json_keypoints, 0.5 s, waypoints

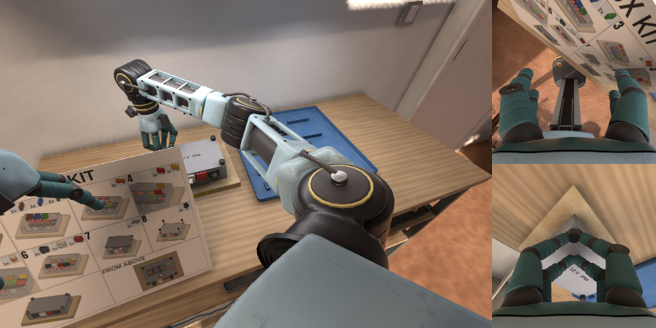R 576 -382 98, -8 -1 -100, 14 -99 0, 11, tips 18 -13 130, 19 14 130, -19 5 128, -19 -5 127. L 409 -52 266, 0 0 -100, 0 -100 0, 112, tips 19 66 131, 19 -66 131, -19 -66 131, -19 66 131. Base. Head -59 45. Camera 96 -71 544, 36 -61 -71, -86 -51 0
{"right": {"points": [585.6, -380.9, 217.2, 573.7, -366.8, 97.6, 578.0, -397.4, 97.6], "thumb": [18.2, -13.3, 130.0], "index": [18.6, 13.8, 130.3], "middle": [-18.6, 4.8, 127.5], "ring": [-18.6, -5.4, 127.4]}, "left": {"points": [408.8, -52.5, 385.7, 408.7, -118.2, 265.6, 408.6, 13.5, 265.8], "thumb": [18.6, 66.1, 131.0], "index": [18.6, -66.1, 131.1], "middle": [-18.6, -66.1, 131.0], "ring": [-18.6, 66.1, 131.0]}, "base": [0.0, 0.0, 0.000], "head": [-1.031, 0.786]}

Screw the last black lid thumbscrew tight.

{"right": {"points": [591.6, -372.0, 218.0, 597.5, -359.0, 98.5, 578.7, -365.8, 98.5], "thumb": [18.3, 7.4, 119.2], "index": [18.6, -17.2, 112.3], "middle": [-18.6, -17.1, 112.6], "ring": [-18.6, 16.4, 112.5]}, "left": {"points": [409.0, -52.8, 385.5, 408.8, -118.5, 265.5, 408.7, 13.2, 265.6]}}
